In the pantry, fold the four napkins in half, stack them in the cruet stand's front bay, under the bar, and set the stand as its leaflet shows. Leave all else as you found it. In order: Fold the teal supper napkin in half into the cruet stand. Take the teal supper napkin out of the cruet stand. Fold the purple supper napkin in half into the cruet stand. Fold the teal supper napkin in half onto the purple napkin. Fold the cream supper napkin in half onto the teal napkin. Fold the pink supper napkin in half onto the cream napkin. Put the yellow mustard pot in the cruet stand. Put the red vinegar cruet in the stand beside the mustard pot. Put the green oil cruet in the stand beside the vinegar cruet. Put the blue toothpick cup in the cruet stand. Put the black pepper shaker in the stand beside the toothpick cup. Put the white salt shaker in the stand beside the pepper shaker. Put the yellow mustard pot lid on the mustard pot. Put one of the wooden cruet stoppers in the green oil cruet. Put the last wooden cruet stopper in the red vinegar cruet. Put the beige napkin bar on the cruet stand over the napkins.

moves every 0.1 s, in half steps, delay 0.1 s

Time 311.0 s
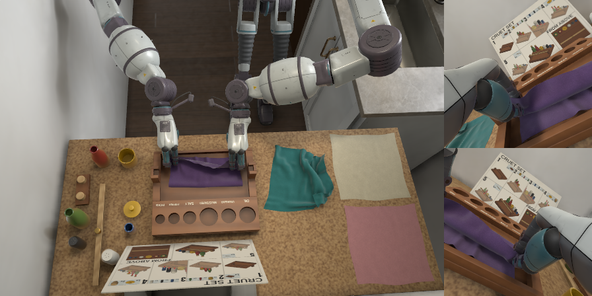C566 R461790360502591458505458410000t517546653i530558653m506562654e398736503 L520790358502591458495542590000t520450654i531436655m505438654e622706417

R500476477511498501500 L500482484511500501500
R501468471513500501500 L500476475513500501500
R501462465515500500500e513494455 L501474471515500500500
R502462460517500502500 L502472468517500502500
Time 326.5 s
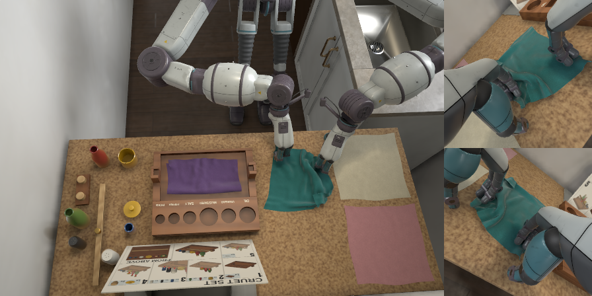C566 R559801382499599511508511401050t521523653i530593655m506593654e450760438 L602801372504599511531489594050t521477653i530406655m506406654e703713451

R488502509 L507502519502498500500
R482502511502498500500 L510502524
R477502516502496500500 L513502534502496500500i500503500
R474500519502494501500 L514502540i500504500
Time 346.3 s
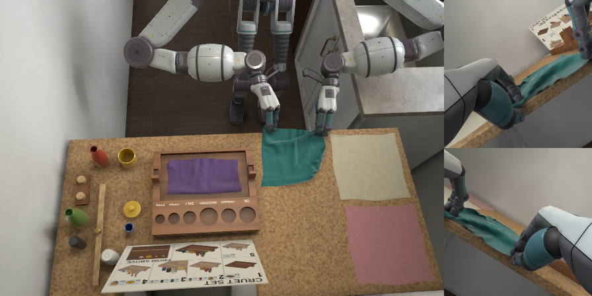C566 R554802401512580441515440421000t521548654i530562654m506562655e429780469 L603805403493580440508560579012t522456652i530425654m506421653e719746475

hold
L500498498i500501500
hold
Lt499497499m500501500
L500504500i500501500
L500508500
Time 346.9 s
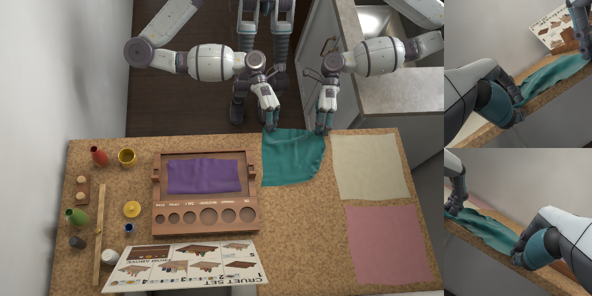C566 R554802401512580441515440421000t521548654i530562654m506562655e429780469 L603805402493580440508560579013t522457652i530426654m506420653e719746475

hold
L501508498
hold
L500506498
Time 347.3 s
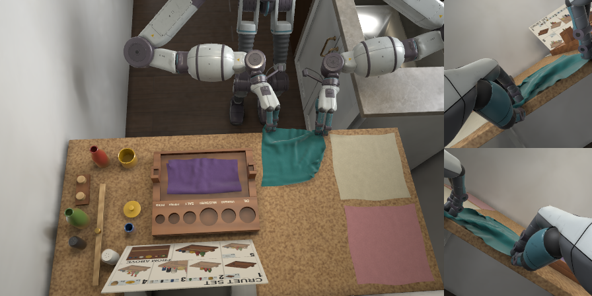C566 R554802401512580441515440421000t521548654i530562654m506562655e429780469 L603805403493579440508561579012t522456652i530426654m506421653e719747475

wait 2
L500506500
L501506504
L500506508
L499504511
L499504513t500499500i500504499
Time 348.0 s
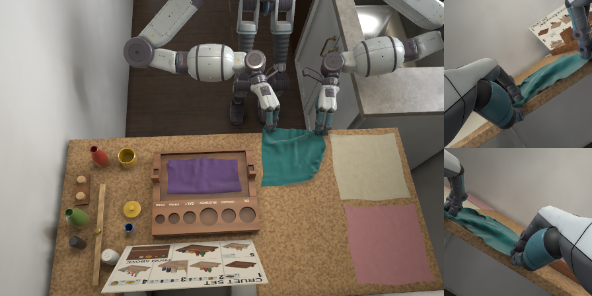C566 R554802401512580441515440421000t521548654i530562654m506562655e429780469 L603805403493579440508561579012t522455652i530424655m506421653e719747476

L500504515t500498500
L499506513t500497499i500506498m500501500
Lt500497499i499507498
Lt501496499i499508498m500502500
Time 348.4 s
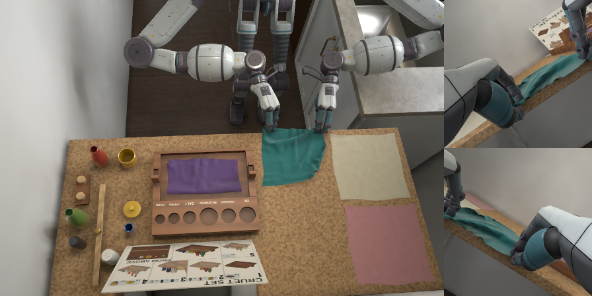C566 R554802401512580441515440421000t521548654i530562654m506562655e429780469 L603805405493579439508561579010t522452651i530423655m506421653e720748476

hold
L500504502
hold
Lt500502501i500506498
Lt499504501i500505499
L500500500500500500500t499502501i500506499
L500500502t500497499i500509498m500502500
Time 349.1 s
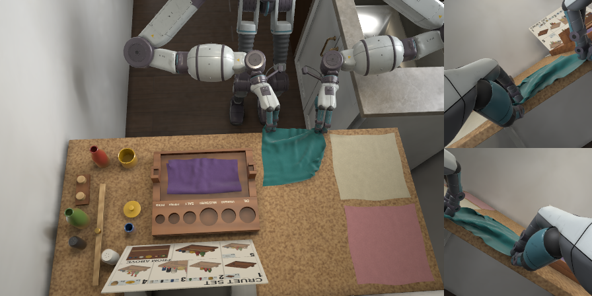C566 R553802401512580441515440421000t521548654i530562654m506562655e429780469 L603805405493579439508561579008t522451651i529424655m506422654e720748476

L501502504502500500500t501494498i500509497
L501500504m500502499
L501498504t500497499
L500498502i500506498
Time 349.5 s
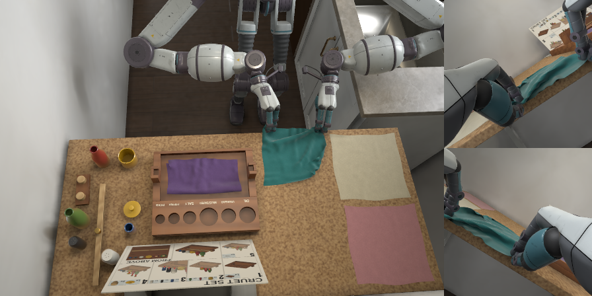C566 R554802401512580441515440421000t521548654i530562654m506562655e429780469 L603804405493579440508561579001t523447650i530428654m506425653e720747477

L500498500t500501501i500504499m500500501
L500498500t500504502i500501500m500499501
hold
Li500501500
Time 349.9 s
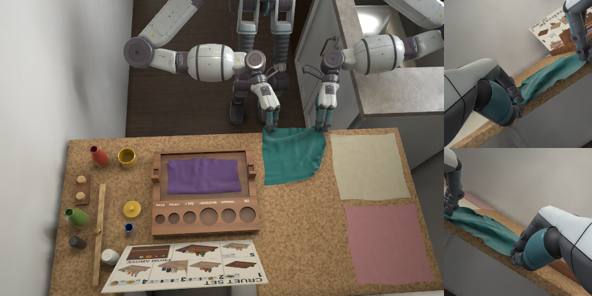C566 R554802401512580441515440421000t521548654i530562654m506562655e429780469 L603804406493580440508561579003t522451652i530430653m506424654e720747477

hold
Lt500499500
Lm500501500
hold
Li500501500
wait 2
L499498502
L499496504
hold
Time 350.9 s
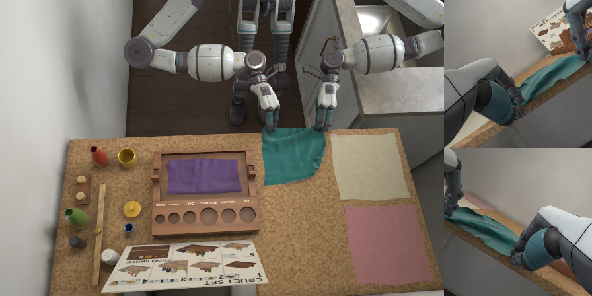C566 R554802401512580441515440421000t521548654i530562654m506562655e429780469 L603804406493580440508560579002t522451652i530431654m506425654e720747477

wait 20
Lt500499499m500501500
hold
Li500501500
hold
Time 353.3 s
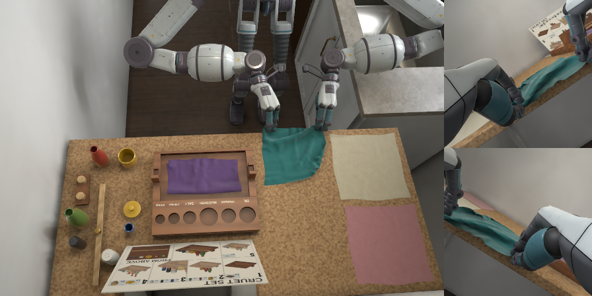C566 R554802401512580441515440421000t521548654i530562654m506562655e429780469 L603804406493580440508560579002t522451651i530431654m506426654e720747477

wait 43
L500498500
R500492500502500501500 L500492498502500500500
R498484499505502503500 L501484496506498499500
R497472497509504502500 L502472493510496498500
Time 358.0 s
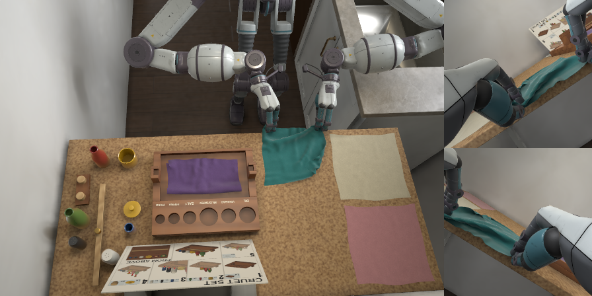C566 R553801401511581442515441421000t521548654i530562654m506562655e429779468 L603803406494580441508560580001t522451651i530431654m506426654e720746476

R497462495513504503500 L501460489512496499500e499466486
R496446491517504504500 L498446482518496499500t500498500i500502499e497452478
R493436487522506505500 L498436478522494498500t500499500i500501499e493444473
R494432483524506504500 L498430476524494498500t500497500i500502499e489442472
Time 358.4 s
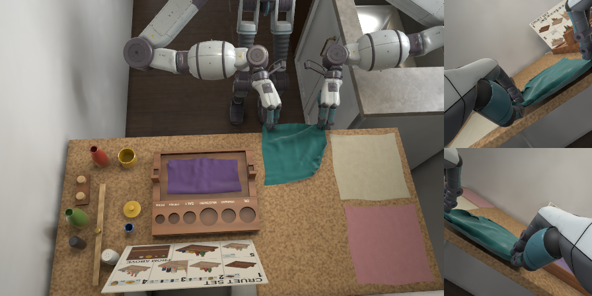C566 R552792400508586450513450415000t521548654i530562654m506562655e431773461 L603794403496586450506551586001t522451652i530432654m506426654e719737473

R495432479524506504500 L497430474524494498500t500496499i500503499m500501500e489438472
R493434473524506506500 L497432470524494498500t500495499e486440470
R492436469526504506500 L498434468525494500500t500494498i500505499m500502500e485440473
R491438465526504504500 L495436464525494500500t501493497i500506498m500502499
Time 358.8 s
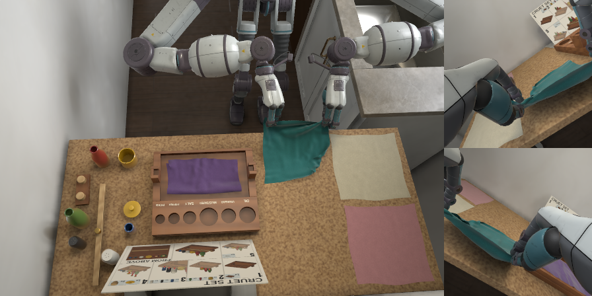C566 R551779395503594466510465407000t521548654i530562654m506562655e436764451 L603780398499594465503535594000t522449652i530431654m506427654e717725467

R491440463523504502500e519452462 L495438464525494500500t501492497i499507498m500502499
R494448467519502501500 L494446468520494499500
R495460472515502500500 L496458474516496500500
R497474480511502501500 L498472482510498499500t501494498i500505498
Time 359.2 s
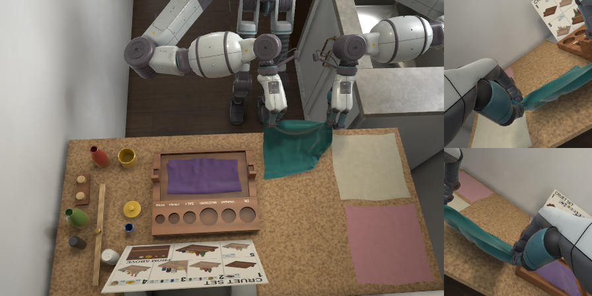C566 R549767389502598481508481402000t521548654i530562654m506562655e439756444 L602769392500598480498520598000t521449651i529432654m506428653e713716461

R499482486 L499480486506500500500t501498500i500503499m500499501
R500492494502500501500 L499490494t501499500i500502499
R500498498
hold
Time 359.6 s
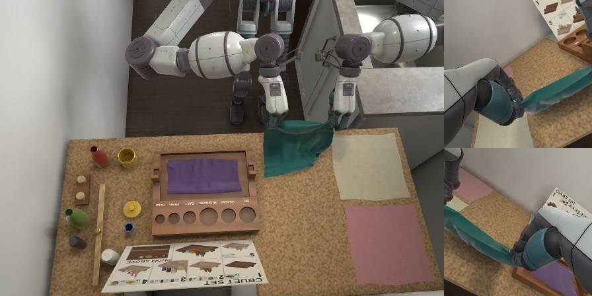C566 R549764387501599485508485401000t521548654i530562654m506562655e440754443 L602765390500599485498515599000t521450652i530431654m506428654e712715460

hold
hold
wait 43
R500490498 L501490498502498500500
R499478496502500500500 L500480494
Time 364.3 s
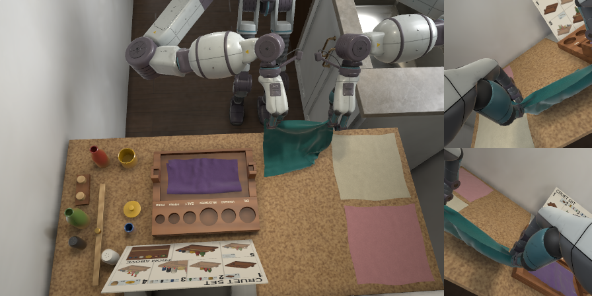C566 R549764387501599485508485401000t521548654i530562654m506562655e440754442 L602765390500599485498515599000t521449652i530431654m506428654e712715460

R498462490 L499464490
R495450487504502499500 L497452488502498500500e492470494
R490432484504502501500 L496430484504498501500
R483418482504502501500 L491416482506498500500
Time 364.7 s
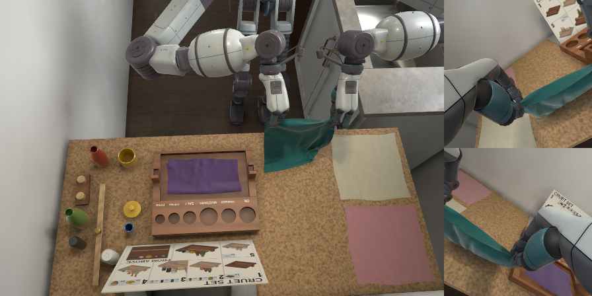C566 R548755385501599487507487401000t521548654i530562654m506562655e442748440 L602757388501599486496514599000t521450652i530431654m506428654e710709459

R475414484504500501500e502448483 L486412485506498500500
R467414486504500501500e490448492 L478412487504498499500e472450478
R450424490 L461420491502498500500e459450469
R434430494500502500500 L443428496e451450463
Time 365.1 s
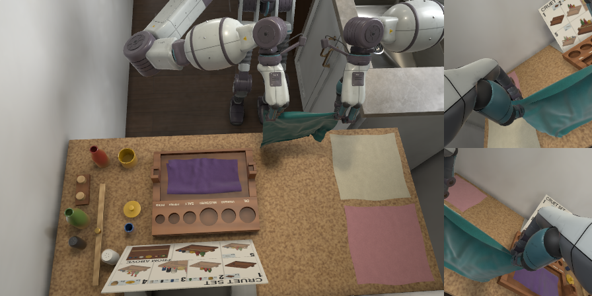C566 R543738381501599490507490401000t521548654i530562654m506562655e440738438 L598739384500599490495510599000t522450652i530431654m506428654e704699454

R421450499 L428448502t500497499i500504499e439460454
R415456499 L419456500500498498500t500498500i500503500e432458451
R411468498 L415468499e425464449
R406474497 L411474500e421470450
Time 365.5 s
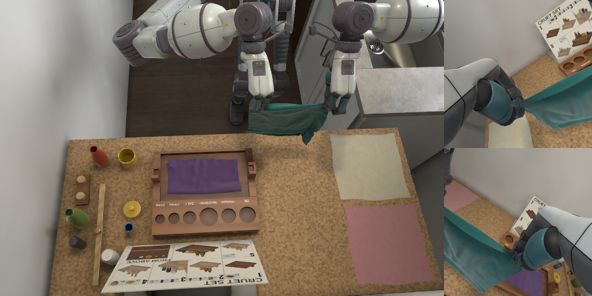C566 R526727381501599490506490401000t521548654i530562654m506562655e430734447 L583728384501600490494510599000t522450652i530431654m506428654e690691444

R406480497 L409480500t500496499i500504499m500501500e420474452
R407490499 L410490502e419476457
R405494499 L409494500t500494498i500505498e420478460
R405500499 L409500500t500493498i500506498m500502500e418488461
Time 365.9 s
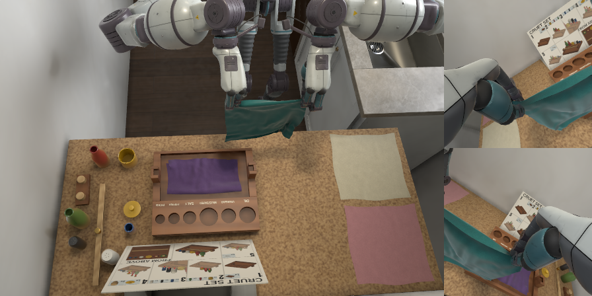C566 R507723381501599490506490401000t521548654i530562654m506562655e418733460 L564724384501600490494510599000t522450653i530432655m506428654e673686435

R405502499 L407502501t500492497m500502499e416490463
R405504499500502500500 L409504500t500491497i499507497e415490468
R405502499 L409502500t500489496i499509497m500502499e415488472
R405506499 L410504502e413492475
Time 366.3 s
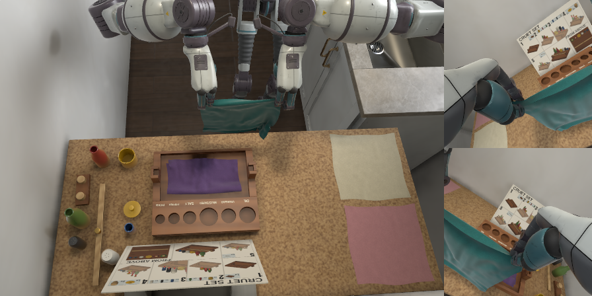C566 R487723381501599490506490401000t521548654i530562654m506562655e408732475 L544724385501600490494510599000t522449652i530432654m506430653e654684428

R403506500 L410504502e414492478
R405508499 L412508502e415492482
R419508500 L424510501
R436508500 L442508500
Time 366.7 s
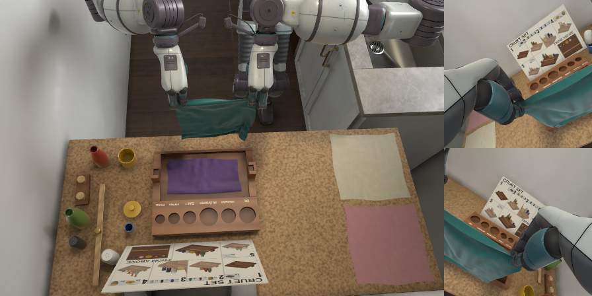C566 R468724382501599490505490401000t521548654i530562654m506562655e401730490 L525725385501600490494510599000t522449652i530432655m506431653e637682424

R456508499 L463506499
R473504499 L477504500
R485504500
L500502498
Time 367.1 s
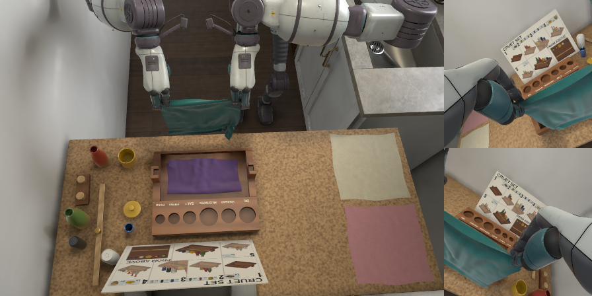C566 R460725382501599490505490401000t521548654i530562654m506562655e399729495 L517727385501600490494510599000t522449652i530432655m506431653e630683423

hold
hold
hold
hold
